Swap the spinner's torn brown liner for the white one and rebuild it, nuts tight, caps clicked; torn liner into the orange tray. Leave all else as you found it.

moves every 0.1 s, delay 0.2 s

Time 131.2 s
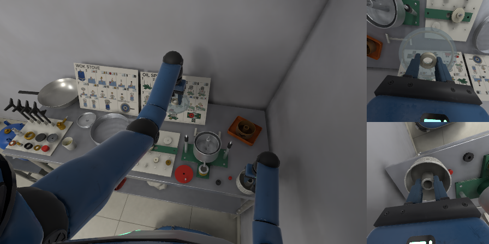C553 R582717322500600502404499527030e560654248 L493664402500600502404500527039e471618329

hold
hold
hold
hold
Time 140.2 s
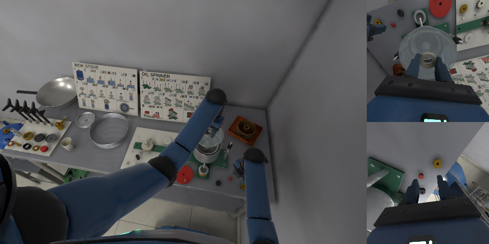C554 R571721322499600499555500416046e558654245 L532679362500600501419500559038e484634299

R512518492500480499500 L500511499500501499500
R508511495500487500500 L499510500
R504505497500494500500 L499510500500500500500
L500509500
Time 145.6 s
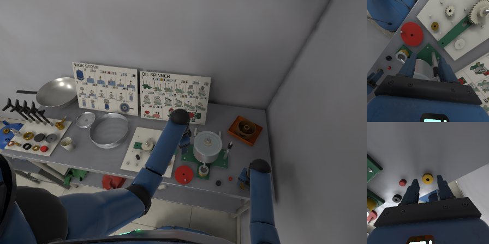C554 R578732318500600500584500446046e559654243 L497697354500600500461500592056e464649282

L463532519500518501500
L464532521501518500500
L465532521501518500500
L468530519501517500500
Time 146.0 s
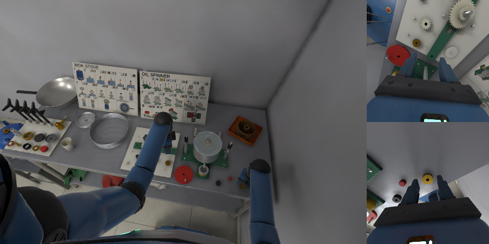C554 R578732318500600500584500446046e559654243 L479711361500600500488500599056e459648284

L473526517501514500500
L480519514501511501500
R500500500 L486512509500507501500
L492507505500504500500
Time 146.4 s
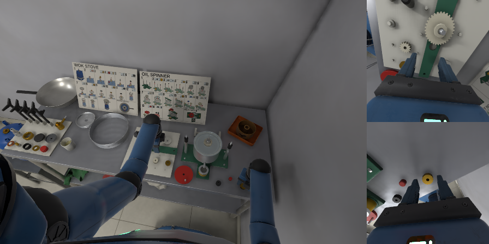C554 R578732318500600500584500446046e559654243 L466724369501600500512500599056e456645292

hold
L500500500
hold
hold
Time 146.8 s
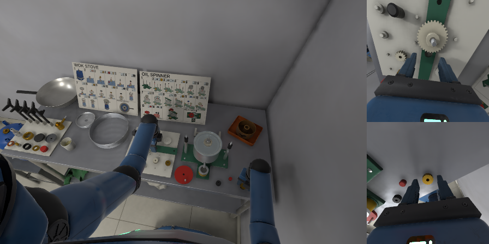C554 R578732318500600500584500446046e559654243 L463727371501600500517500598056e455643296

L500505500500500501497
L500510501
L501512501
L500512501
L500511500
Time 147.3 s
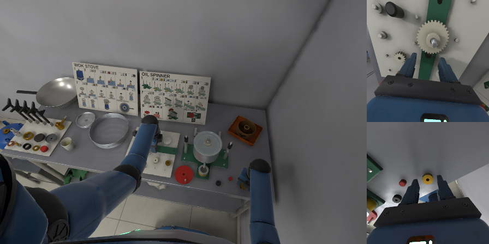C554 R578732318500600500584500446046e559654243 L463729371500600500517500598056e455643297

L500509499
hold
L500501500
hold
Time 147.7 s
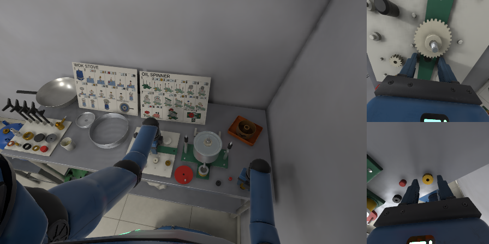C554 R578732318500600500584500446046e559654243 L463734371500600500517500599053e456641300

hold
L500500499500500500460
L500500499500500500460
L500499500500500500460
L500499500501500500460
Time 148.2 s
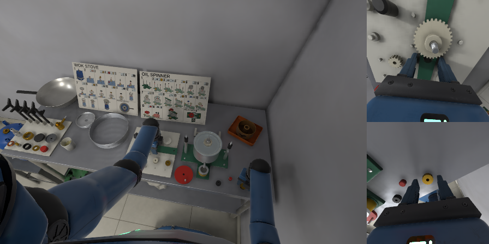C554 R578732318500600500584500446046e559654243 L463735371500600500517500599053e456641300

L500499500501500500490
L500499500500500500490
L500498500500500500490
L500491500
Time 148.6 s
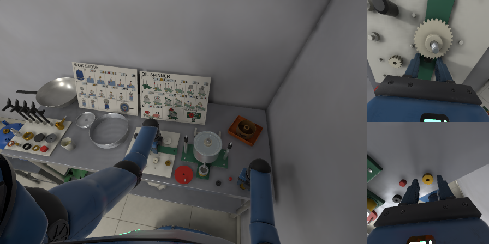C554 R578732318500600500584500446046e559654243 L463735371500600501517499599040e456642299

L500481500
L503471497
L508462490
L513457485
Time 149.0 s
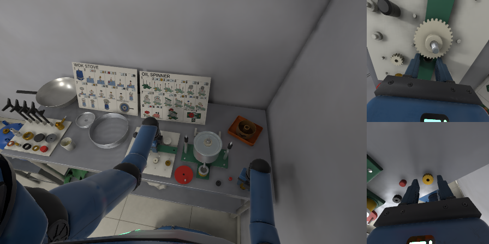C554 R578732318500600500584500446046e559654243 L463731371500600501517499599040e455643297

L517457481
L520459480
L522460480
L526460484
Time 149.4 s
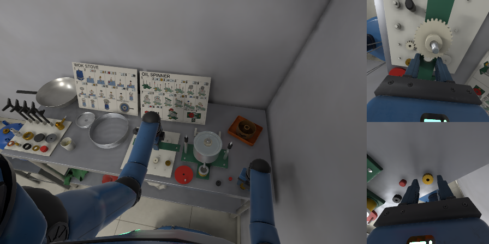C554 R578732318500600500584500446046e559654243 L469713366500600501517499599040e456648286

L530461489
L533463495
L537465500
L542470503
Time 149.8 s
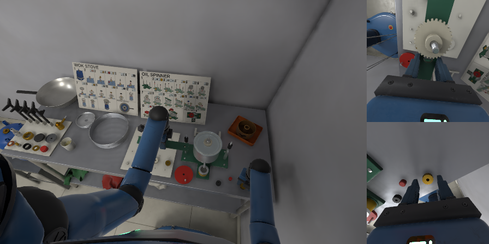C554 R578732318500600500584500446046e559654243 L480696358500600501517499599040e459649282

L546477504
L548483503
L549487503
L549491503
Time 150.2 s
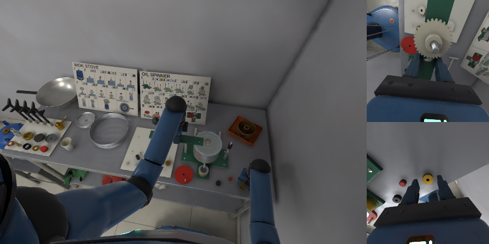C554 R578732318500600500584500446046e559654243 L498683359500600501517499599040e466646288

L549495502
L547500502
L542504502
L529510501
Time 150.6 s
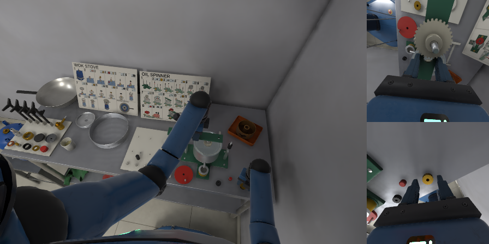C554 R578732318500600500584500446046e559654243 L520680360500600500517500599040e478639295

L516515500
L507515500
L501511500
L499505500
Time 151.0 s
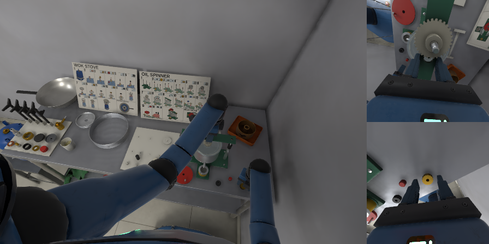C554 R578732318500600500584500446046e559654243 L533684361500600500517500598040e485635298

hold
hold
hold
hold
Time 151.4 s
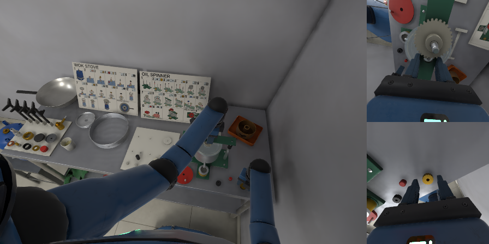C554 R578732318500600500584500446046e559654243 L534688361500600500517500598040e485635298

L499500500
L500502500
L500503500
L500503499
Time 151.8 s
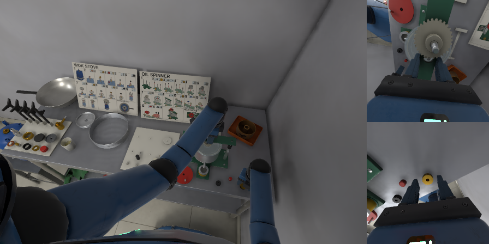C554 R578732318500600500584500446046e559654243 L534688361500600501517499598040e485635298

L500504499
L500504499
L500503500
L500503500
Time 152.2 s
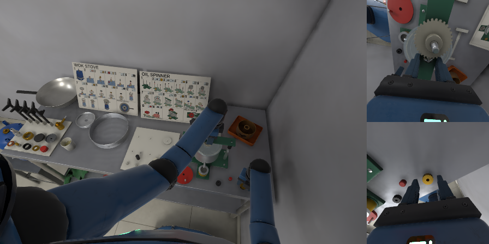C554 R578732318500600500584500446046e559654243 L534690361500600500517500598040e485635298

L499503500
L499503499
L500503499
L500503500
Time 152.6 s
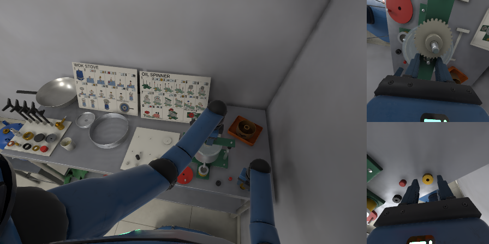C554 R578732318500600500584500446046e559654243 L534692361500600500517500598040e485635298

L500503500
L500503499
L500502499
hold
